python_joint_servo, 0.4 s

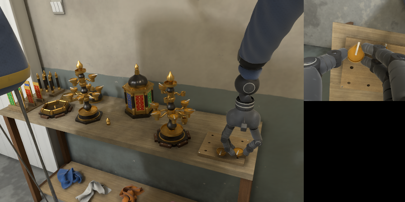R joints 82 56 -122 90 -51 -5 12, 688 -514 57, 0 0 -100, -37 93 0, 25, tips 0 -24 176, 15 23 178, -15 24 178. Torso joints 912. Camera -69 -799 643, 65 62 -44, 67 -74 -6
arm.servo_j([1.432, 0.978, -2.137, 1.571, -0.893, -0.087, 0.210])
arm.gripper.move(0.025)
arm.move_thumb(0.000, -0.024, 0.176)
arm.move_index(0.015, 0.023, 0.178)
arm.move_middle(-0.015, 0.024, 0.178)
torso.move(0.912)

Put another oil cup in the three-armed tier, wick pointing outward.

arm.servo_j([1.532, 0.979, -2.152, 1.677, -0.972, -0.091, -0.064])
arm.gripper.move(0.010)
arm.move_thumb(0.000, -0.007, 0.170)
arm.move_index(0.015, 0.010, 0.174)
arm.move_middle(-0.015, 0.009, 0.173)
